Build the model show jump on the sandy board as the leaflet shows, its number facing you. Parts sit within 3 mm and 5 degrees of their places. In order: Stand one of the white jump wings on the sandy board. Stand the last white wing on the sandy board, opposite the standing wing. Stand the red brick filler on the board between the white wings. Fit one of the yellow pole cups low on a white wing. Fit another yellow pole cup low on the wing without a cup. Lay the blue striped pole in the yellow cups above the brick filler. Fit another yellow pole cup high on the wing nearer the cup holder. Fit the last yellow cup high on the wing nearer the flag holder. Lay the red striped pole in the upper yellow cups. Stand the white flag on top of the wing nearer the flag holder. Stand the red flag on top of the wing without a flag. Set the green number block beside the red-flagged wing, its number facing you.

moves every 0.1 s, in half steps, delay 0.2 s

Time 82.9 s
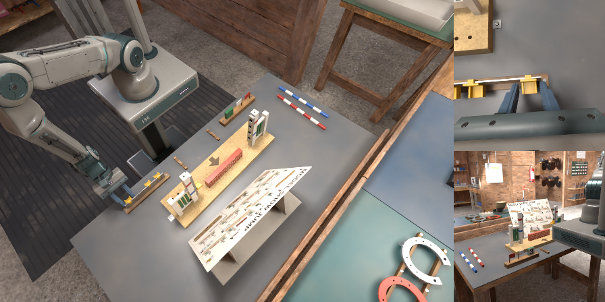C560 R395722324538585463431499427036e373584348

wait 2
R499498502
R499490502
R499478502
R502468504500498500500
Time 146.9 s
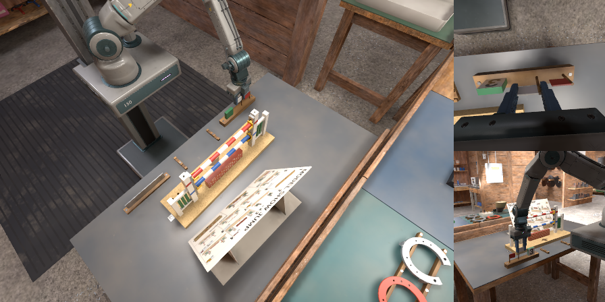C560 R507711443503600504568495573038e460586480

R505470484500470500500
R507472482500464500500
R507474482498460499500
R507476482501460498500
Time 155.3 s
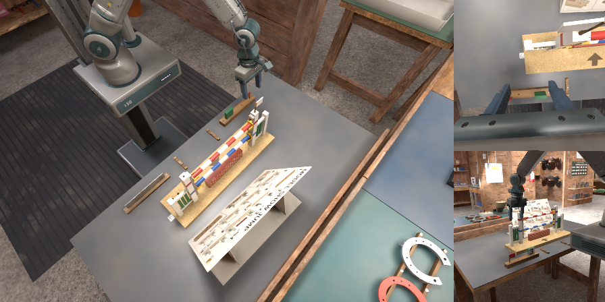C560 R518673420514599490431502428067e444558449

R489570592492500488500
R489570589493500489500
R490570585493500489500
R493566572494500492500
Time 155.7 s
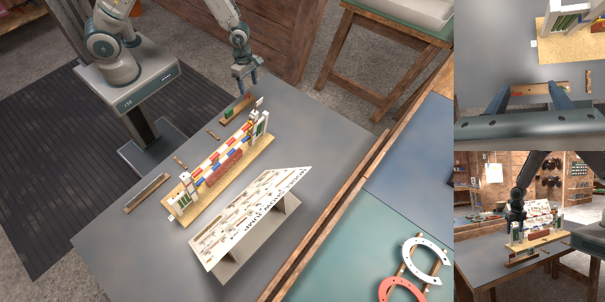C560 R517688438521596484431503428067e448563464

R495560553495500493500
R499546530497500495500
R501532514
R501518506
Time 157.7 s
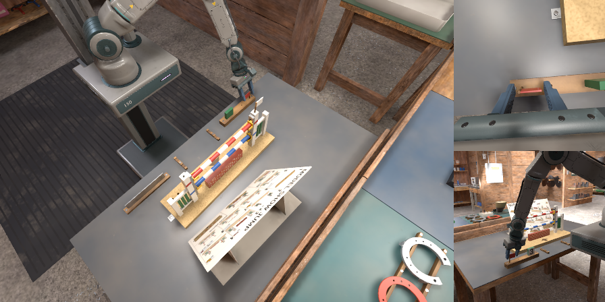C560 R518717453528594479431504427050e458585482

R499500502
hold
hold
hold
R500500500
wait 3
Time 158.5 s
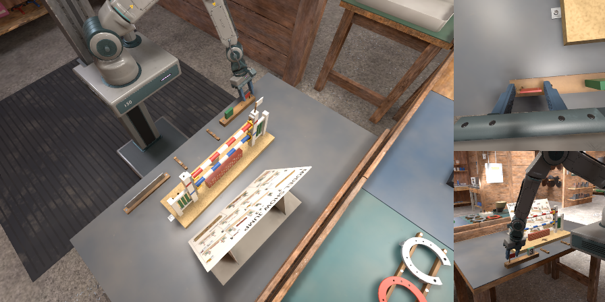C560 R518717453528594479431504427050e458586482

R497502503500500500460
R497502503500500500460
R499502502500500500462
hold
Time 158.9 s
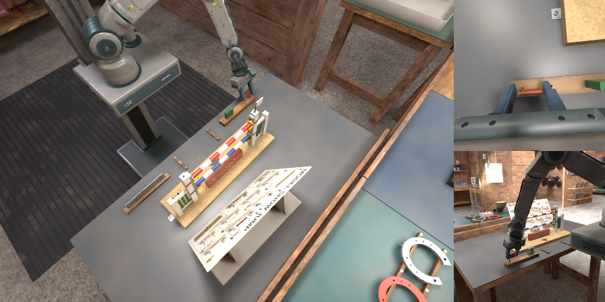C560 R519717453528594479431504427047e458586482

R499500502
R499496502
R499490502
R499480502
R497470500
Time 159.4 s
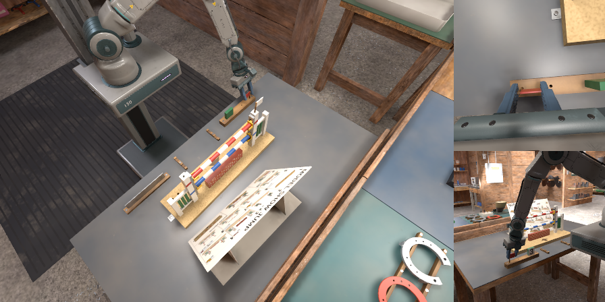C560 R519717453528594479431504427038e458585482

R494460495
R489456486
R481454466
R473456447
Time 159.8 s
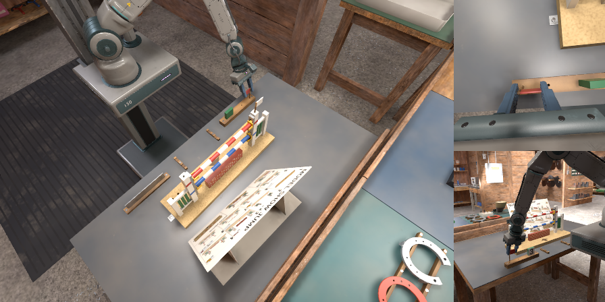C560 R518710452528594479431504427038e456581481

R464456427
R457458413
R453456405499500502500
R452456404
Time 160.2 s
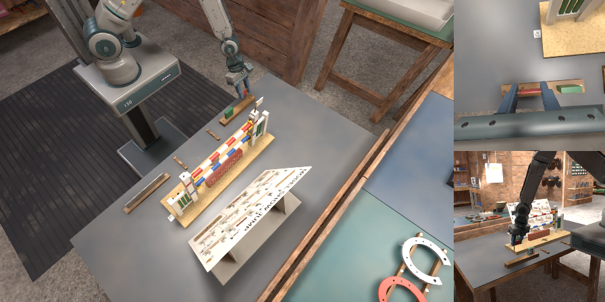C560 R513700440528593479431504427038e452571473

R453456405
R453458405
R453458405
R452458404499500502500
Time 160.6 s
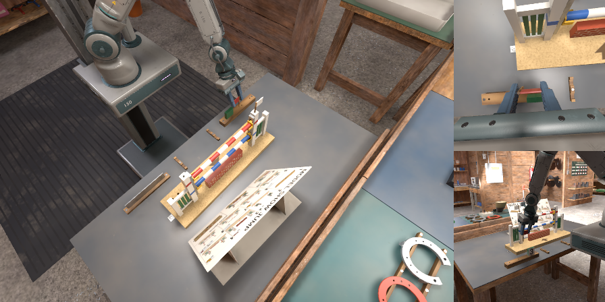C560 R504691420528593478431504427038e447561457

R451458406
R453456405
R453456405
R453458405499500502500
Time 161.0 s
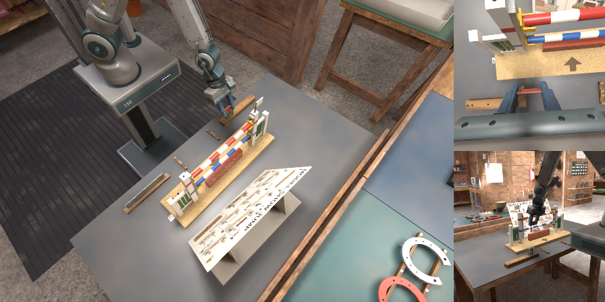C560 R494683400527594478431503427038e438553441

R453458405
R453458405
R452456404
R453458402
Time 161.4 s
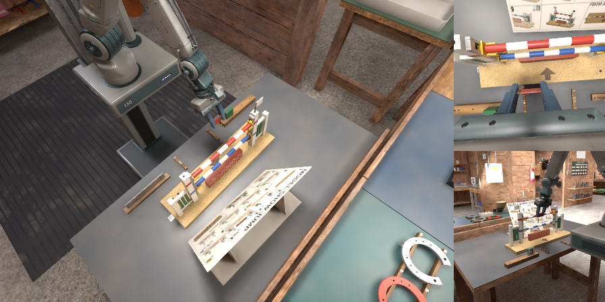C560 R485674381527594477432502427038e426548428

R453456402
R453458402
R450456403497502500500
R450458403
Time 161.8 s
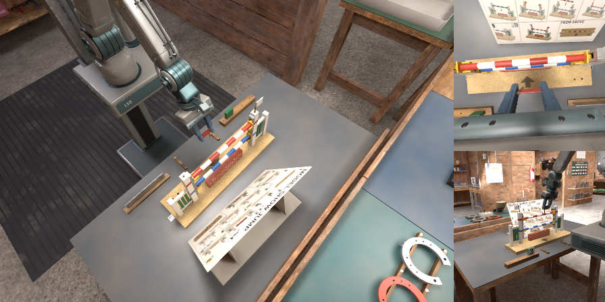C560 R476665361527594477432501427038e414545417

R452458404499500502500
R455460404
R455464409
R460472419
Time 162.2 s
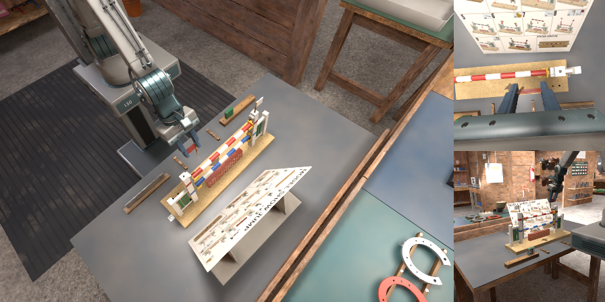C560 R467656341526594476431500427038e406545411

R467486437
R475500454
R485510477
R494514492497500500500
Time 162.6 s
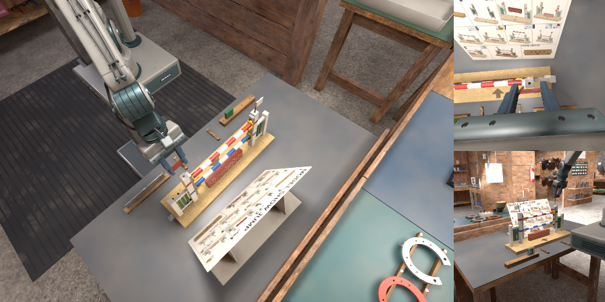C560 R459651325526594476431500427038e401547404

hold
hold
hold
hold
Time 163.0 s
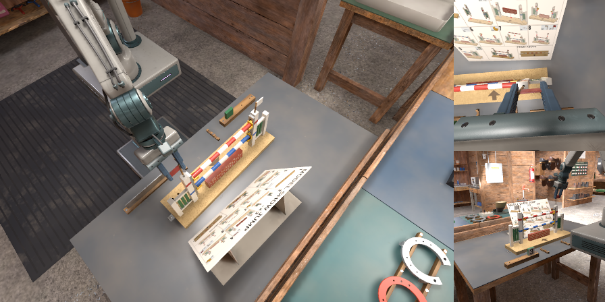C560 R459653323525593475432499427038e401549401

R496506502
R496510502501502498500
R496514502
R497514500
R497516503
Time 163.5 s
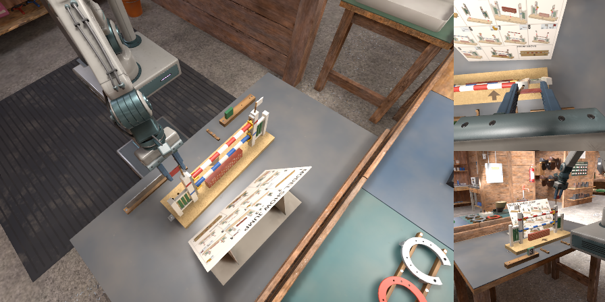C560 R458654323526593475431500428038e401549401

R497518503
R497520503
R497522500
R497518500
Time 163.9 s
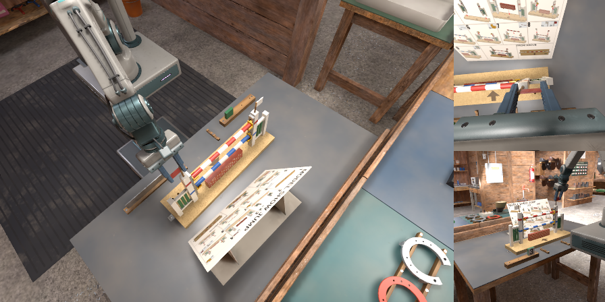C560 R458657323526593475431500428038e402550400

R499514502
R497508503
hold
hold
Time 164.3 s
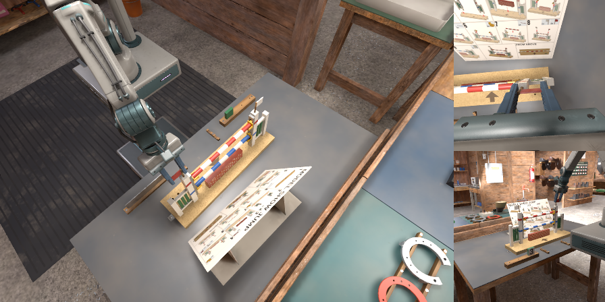C560 R458660323526593475431500428038e402551398

hold
R499504502502500501529
hold
R499504502
hold
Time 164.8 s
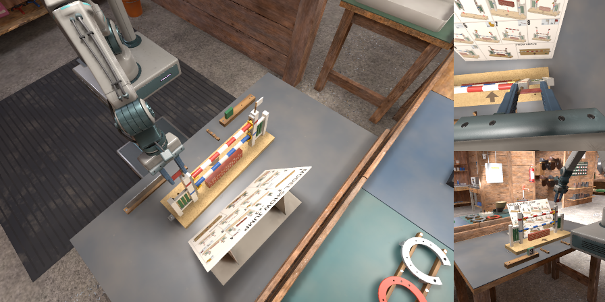C560 R458660323526593475431500428043e402551398

R495496503
R495492503
R494484508
R491474514
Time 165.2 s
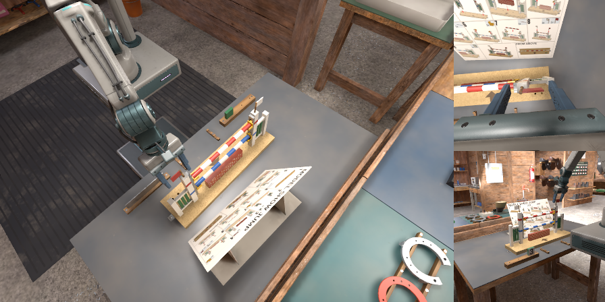C560 R458661323525594476431500428067e402551398

R494472526
R500476541
R512490561
R521506579
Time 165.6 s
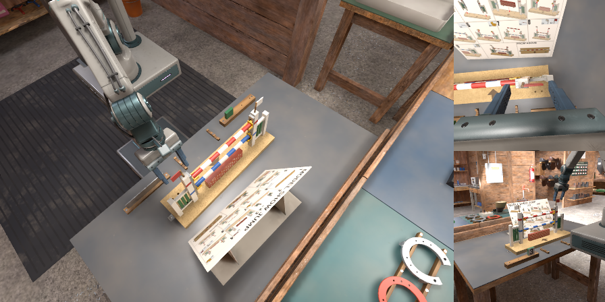C560 R457656325525594476431500428067e401548402

R529524591
R537538594
R538546596
R537552597
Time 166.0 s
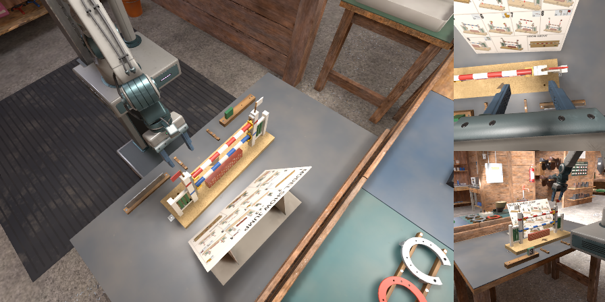C560 R461656340526594476431500428067e402545410

R531552598
R530552596
R530552596
R530552599
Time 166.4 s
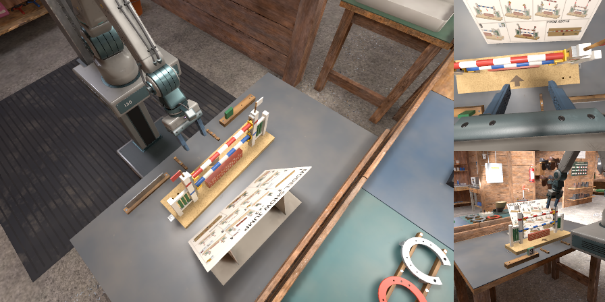C560 R469666359526594476431500428067e410545416

R530550599
R530548599
R532548601
R533548602
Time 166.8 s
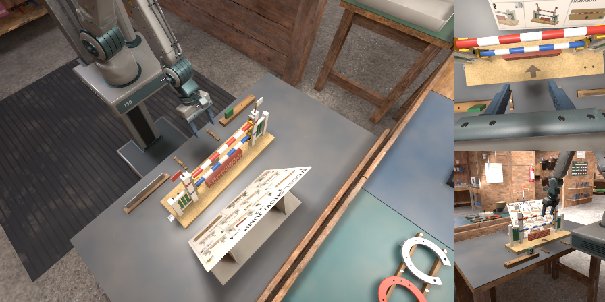C560 R475677378526594476431501428067e422547424

R533548602
R532548601
R532548601
R534548600
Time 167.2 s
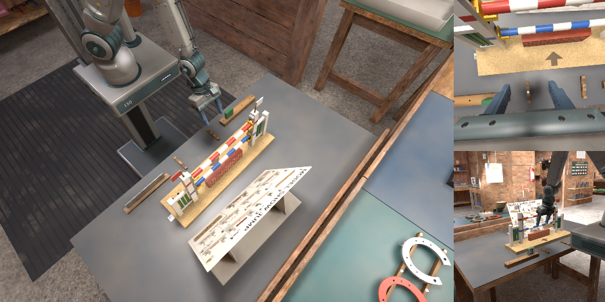C560 R482686398526594476431501428067e435551438

R533548596
R530548589
R526546573
R520544555500500500500
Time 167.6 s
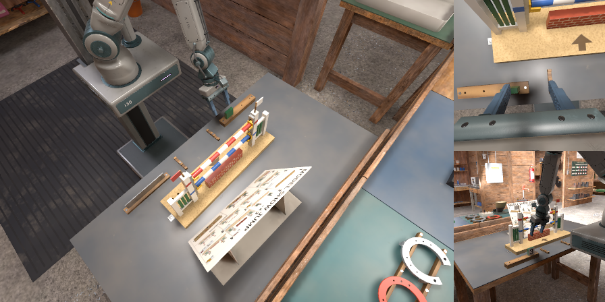C560 R489696418526594476431501428067e445559454

R513536534
R507526516
R503516505
hold
